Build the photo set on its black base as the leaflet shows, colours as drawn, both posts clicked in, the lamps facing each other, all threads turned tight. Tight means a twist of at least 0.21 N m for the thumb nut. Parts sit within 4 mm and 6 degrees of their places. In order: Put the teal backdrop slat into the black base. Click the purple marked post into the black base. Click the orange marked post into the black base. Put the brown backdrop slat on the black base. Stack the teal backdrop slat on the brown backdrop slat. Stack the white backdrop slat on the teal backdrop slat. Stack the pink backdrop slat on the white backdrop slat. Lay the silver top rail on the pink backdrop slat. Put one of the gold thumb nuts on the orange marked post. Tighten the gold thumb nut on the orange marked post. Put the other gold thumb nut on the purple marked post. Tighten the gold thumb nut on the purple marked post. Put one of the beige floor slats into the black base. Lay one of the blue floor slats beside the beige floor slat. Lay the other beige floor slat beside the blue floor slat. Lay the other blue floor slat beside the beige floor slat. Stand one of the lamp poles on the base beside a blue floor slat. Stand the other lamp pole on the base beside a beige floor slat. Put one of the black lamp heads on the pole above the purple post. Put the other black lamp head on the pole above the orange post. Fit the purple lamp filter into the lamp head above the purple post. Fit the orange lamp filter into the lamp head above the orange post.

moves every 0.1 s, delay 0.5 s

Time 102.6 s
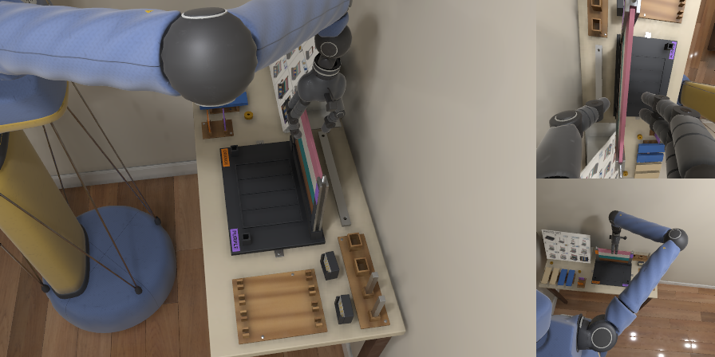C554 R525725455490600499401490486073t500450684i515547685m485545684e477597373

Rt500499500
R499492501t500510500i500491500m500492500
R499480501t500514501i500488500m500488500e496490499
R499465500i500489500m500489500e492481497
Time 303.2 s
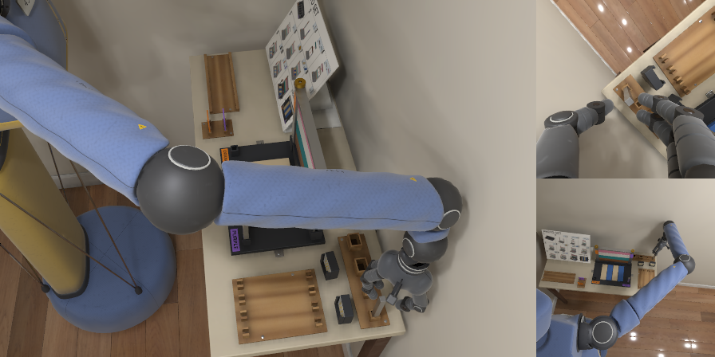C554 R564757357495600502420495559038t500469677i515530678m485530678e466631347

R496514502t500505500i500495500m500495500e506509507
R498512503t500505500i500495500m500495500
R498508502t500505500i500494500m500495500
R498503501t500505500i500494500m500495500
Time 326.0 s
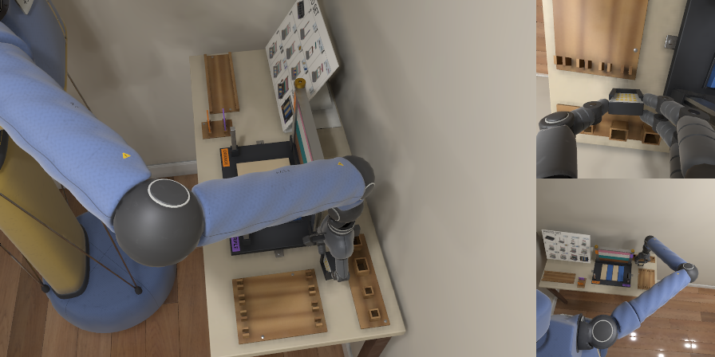C554 R538778389500600500480500598050t500464676i515536678m485536678e458639338

R468443499499486501500e477480481
R463447501499485501500e475485480
R459450504500484501500e473488480
R456455509500483502500
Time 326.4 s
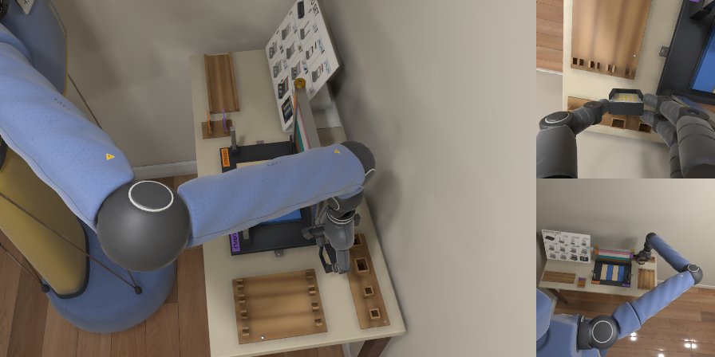C554 R536767388500600500475500597050t500464676i515536678m485535678e454634335

R454461515499483502500
R453466524499482502500
R453473532500482502500
R455482541500482502500e503493503
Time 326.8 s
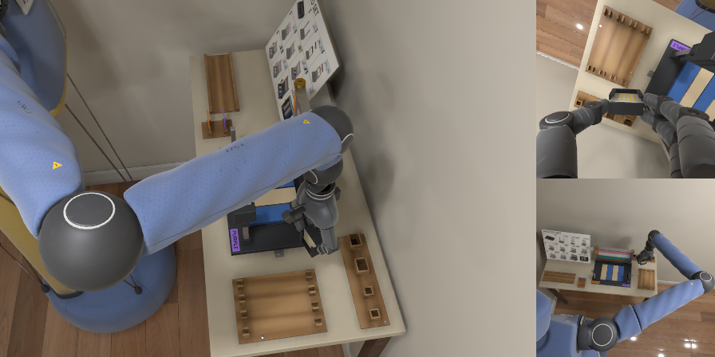C554 R522740388502600500453501588050t500464676i515536678m485535678e442625324

R460489548500481501500e513491510
R467495553500481501500e523491517
R473500555500482502500e531481525
R477505557500482502500e537469534
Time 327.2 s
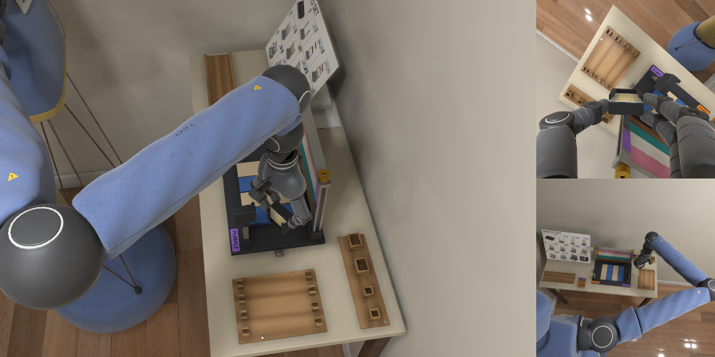C554 R502725396502600499432502573050t500464676i515536678m485535678e433621318

R481506559501482501500e539473540
R482508562501482501500e542485544
R484510561501483501500e542495546
R487511562501483501500e542498550
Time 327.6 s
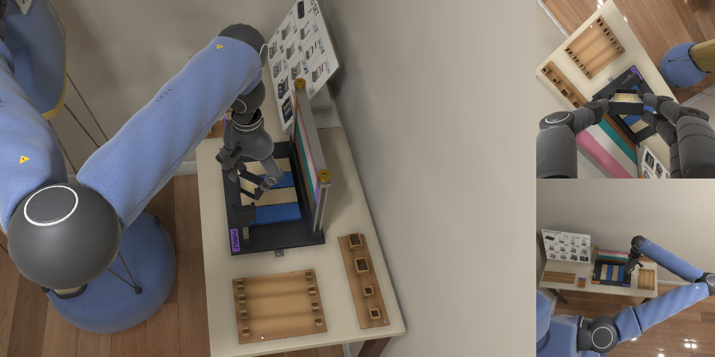C554 R487721416502600499414502552050t500464676i515536678m485535678e438617322

R488512562501484500500e540500553
R489513562501485500500e538504557
R490514563501485500500e536507559
R490517558501487500500e530510555
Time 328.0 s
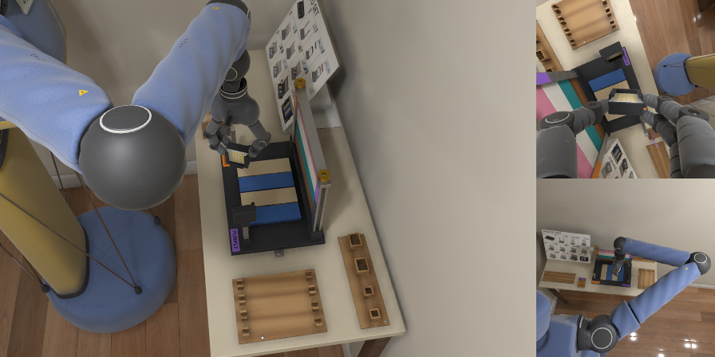C554 R480724438501600499405501530050t500464676i515536678m485535678e457606340

R491520551501489500500e524513551
R493521536501492500500
R495520519501495500500
R498512507
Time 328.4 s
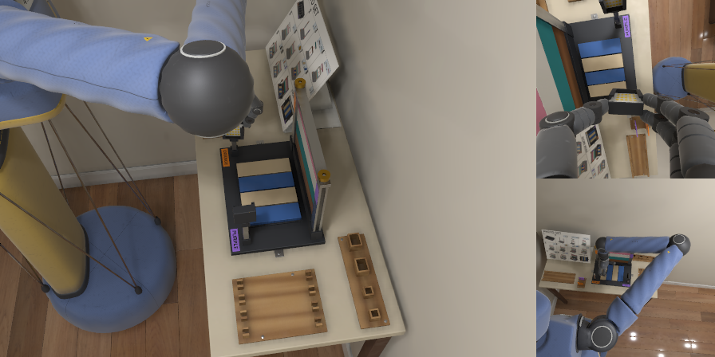C554 R475731468501600499400501504050t500464676i515536678m485535678e476605367

R498504502501499500500
hold
hold
hold
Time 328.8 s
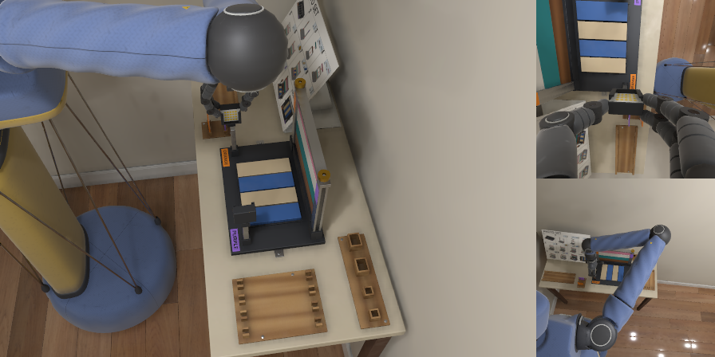C554 R473740487500600499401500489050t500464676i515536678m485535678e488609391

R500501502499501500500
R501503502
R500503502499501499500
R499503501
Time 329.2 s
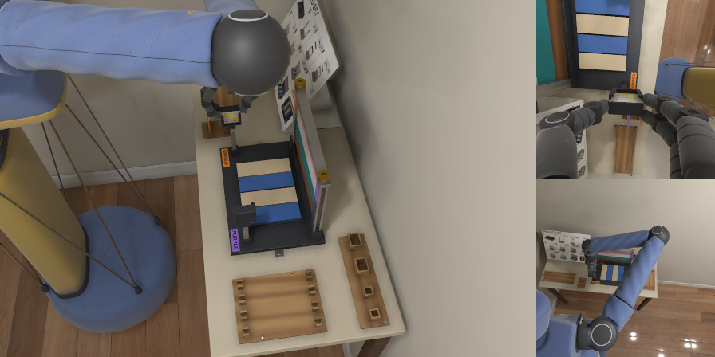C554 R473742487500600500401500487050t500464676i515536678m485535678e489612392

R499504501
R499503501
R498503501
R498503501
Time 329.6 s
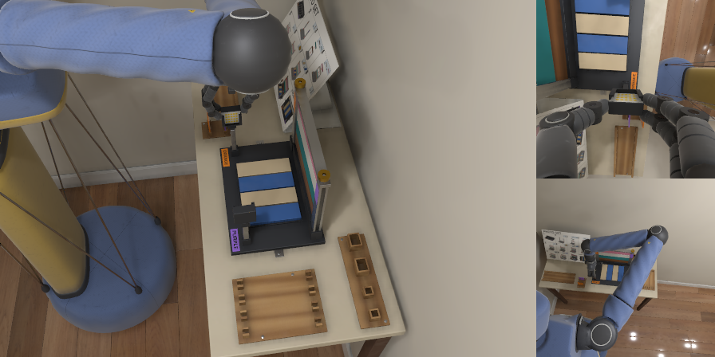C554 R473743488500600499401500488050t500464676i515536678m485535678e489613394

R499503501
R499503501
R498504500
R498504500
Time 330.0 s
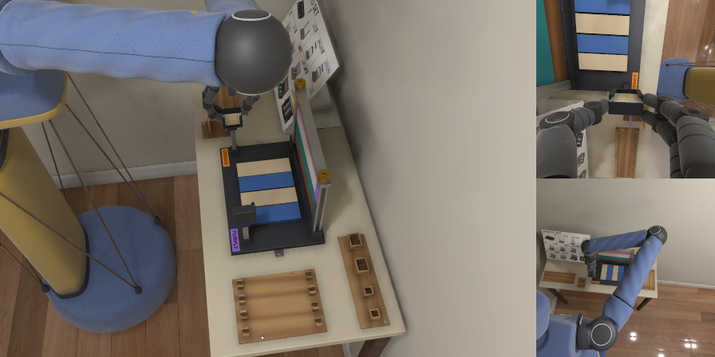C554 R473745488501600499401501489050t500464676i515536678m485535678e490614394

R499504501
R499504501
R499503501
R498502501
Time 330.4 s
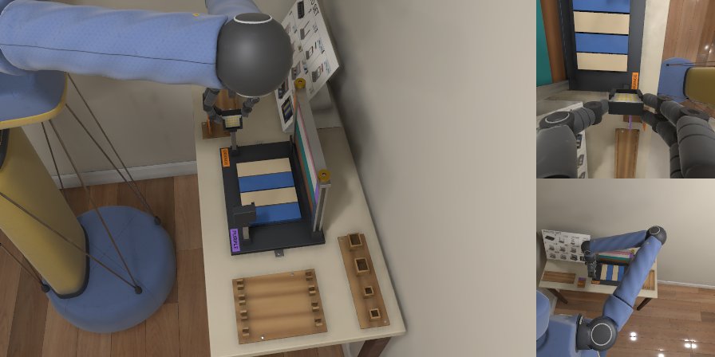C554 R473748488501600499401501489050t500464676i515536678m485535678e490615395

hold
hold
hold
hold
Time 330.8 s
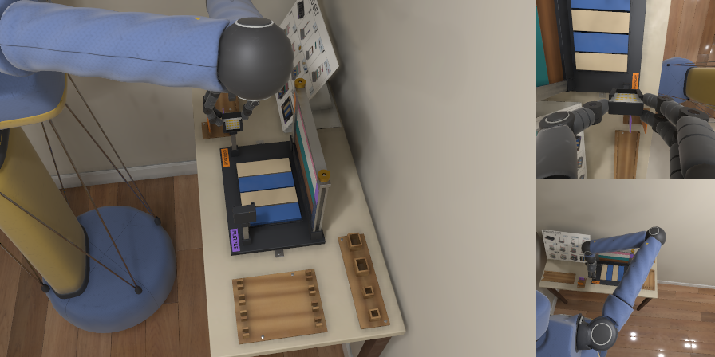C554 R473750488501600499401501489050t500464676i515536678m485535678e490617395

R499499501
Rt500511497i500491498m500491498
Rt500501500i500499500m500499500
Rt500499500i500501500m500501500
Rt500498500i500503500m500503500
Rt500497500i500504500m500504500
Rt500494500i500506500m500506500
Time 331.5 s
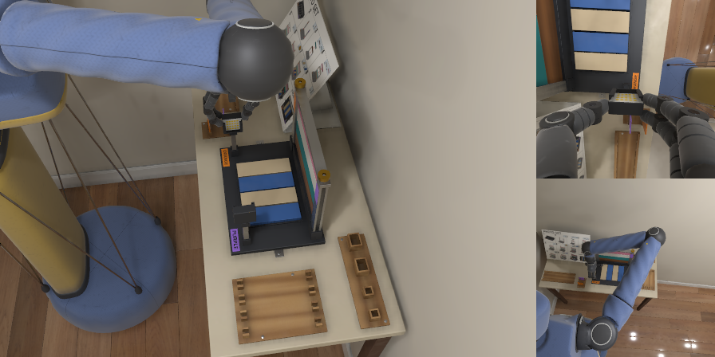C554 R473751488501600499401501489050t500464676i515536678m485535678e491618395

R499495501i500504500
R498488501
R498484501e498488497
R498484501
R499487501
hold
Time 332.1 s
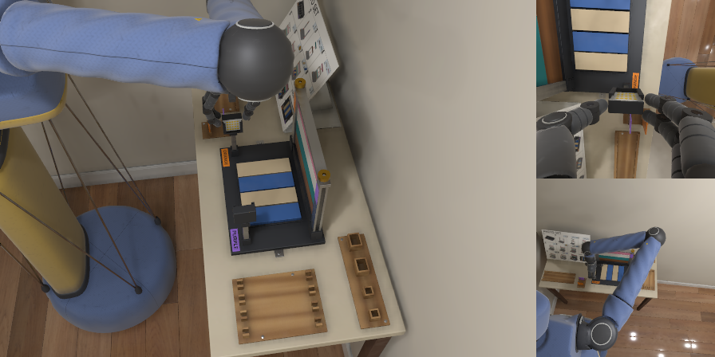C554 R473751488501600499401501489061t500458676i515542678m485541678e491618395

hold
R499499501
hold
R498494505t500507500i500493500m500492500
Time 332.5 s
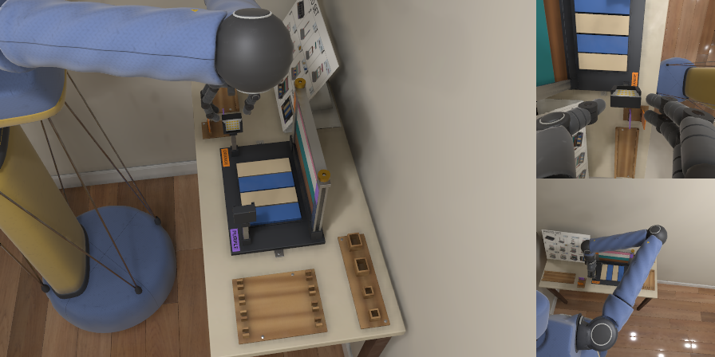C554 R473745488501600499401501489065t500456676i515543678m485543678e490613395

R495486512499500501500t500512500i500488500m500488500
R492486525t500512500i500488500m500488500
R489498543500499502500t500512500i500488500m500487500e510502540
R488517550t500502499i500498499m500497499e513516547
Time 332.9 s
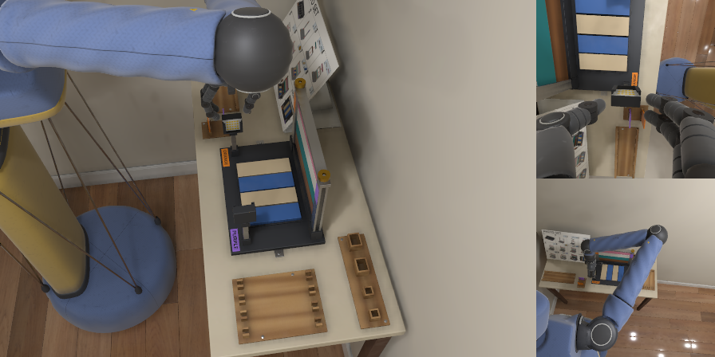C554 R473744488501600499401501489065t500456676i515543678m485543678e490613394

R489536547500500503500t500508498i500494499m500493498e512533547
R490549537501500503500t500501500i500499500m500499500e509541537
R491554525501499502500t500508499i500494499m500494499e506544528
R492549515501499501500t500499501i500499501m500500501e504540517
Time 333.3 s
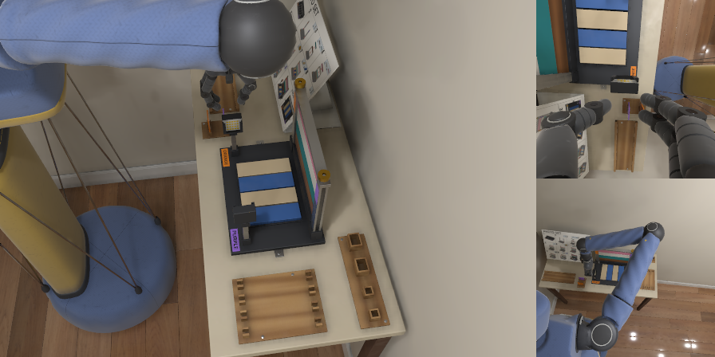C554 R471740496500600498401500488043t500467677i515532678m485532678e491610400

R493538508t500503500i500497500m500497500
R496523503501500500500t500509497i500492498m500492498
R497510501t500502500i500498500m500498500
R499501500t500497501i500502501m500502501
